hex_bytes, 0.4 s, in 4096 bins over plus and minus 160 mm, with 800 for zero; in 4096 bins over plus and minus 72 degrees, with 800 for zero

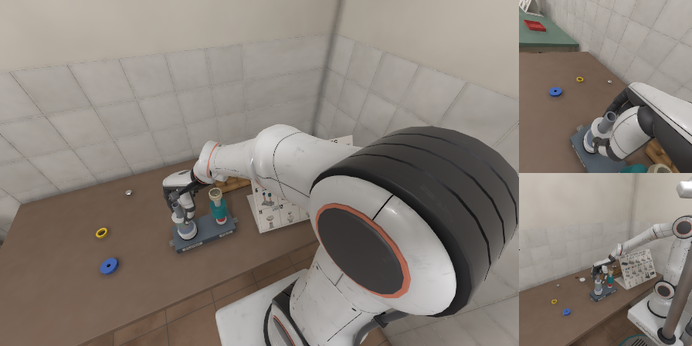R -258 585 388, -15 97 -20, -79 0 61, 29, tips 23 32 177, 22 100 178, 9 64 89, -15 61 80, -31 59 72. Base. Camera 737, 0 71 70, 100 0 0

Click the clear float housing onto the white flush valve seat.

8017FB80B8037FF7F5C077EF69484F7DE960853800800800800800800800800800800800800
